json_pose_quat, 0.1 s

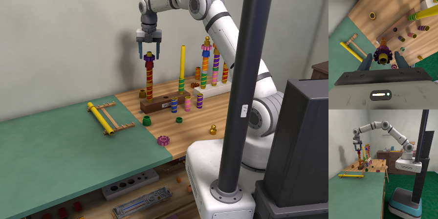R 670 288 1068, 1 0 -100, -18 -98 0, 66. Base. Camera -639 410 1547, 85 -13 -50, -14 -99 1
{"arm": {"position": [0.670, 0.288, 1.068], "rotation": [0.000, 0.996, -0.089, 0.003], "gripper": 0.066}, "base": [0.000, 0.000, 0.000]}

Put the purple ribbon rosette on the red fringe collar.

{"arm": {"position": [0.665, 0.279, 1.086], "rotation": [-0.001, 0.995, -0.096, 0.002]}}
